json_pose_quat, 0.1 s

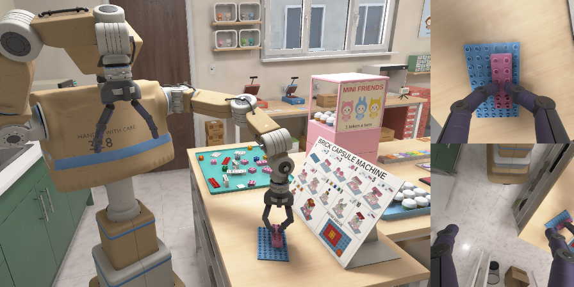R 343 -55 419, 0 0 -100, 0 100 0, 126, tips 0 -74 146, 0 74 147. L 492 341 49, -1 -1 -100, 73 69 -2, 6, tips 0 10 146, 0 -13 147. Base. Camera 1002 -283 629, -76 57 -33, 61 79 -4
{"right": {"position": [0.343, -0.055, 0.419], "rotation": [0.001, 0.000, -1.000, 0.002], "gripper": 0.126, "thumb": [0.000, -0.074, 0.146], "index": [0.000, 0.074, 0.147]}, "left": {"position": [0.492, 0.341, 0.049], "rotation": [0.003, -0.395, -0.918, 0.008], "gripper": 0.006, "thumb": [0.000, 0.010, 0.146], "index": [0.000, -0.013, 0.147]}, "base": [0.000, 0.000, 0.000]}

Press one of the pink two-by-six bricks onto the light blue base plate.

{"left": {"position": [0.491, 0.342, 0.046], "rotation": [0.003, -0.395, -0.919, 0.007], "gripper": 0.000, "thumb": [0.000, 0.003, 0.143], "index": [0.000, -0.001, 0.142]}}
